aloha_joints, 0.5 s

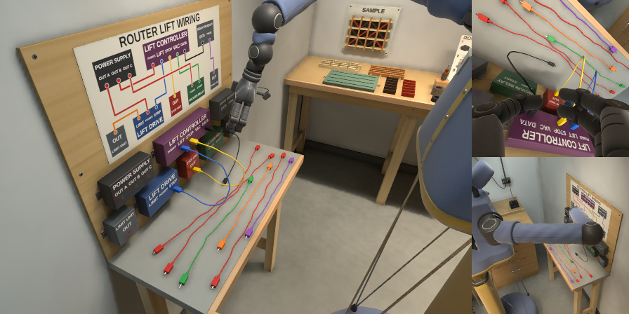R joints 102 45 -115 120 -55 -14 46, 721 -153 248, 29 21 -94, -44 90 7, 24, tips 0 -24 158, 15 23 160, -15 23 160. Torso joints 869. Base. Camera 335 681 768, 33 -74 -58, -91 -40 0
[1.779, 0.781, -2.011, 2.102, -0.953, -0.239, 0.803, 0.16, 0.000, -0.024, 0.158, 0.015, 0.023, 0.160, -0.015, 0.023, 0.160, 0.869, 0.000, 0.000, 0.000]

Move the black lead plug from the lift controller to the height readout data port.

[1.772, 0.739, -1.985, 2.057, -1.009, -0.346, 1.166, 0.16, 0.000, -0.024, 0.159, 0.015, 0.023, 0.160, -0.015, 0.023, 0.160, 0.868, 0.000, 0.000, 0.000]
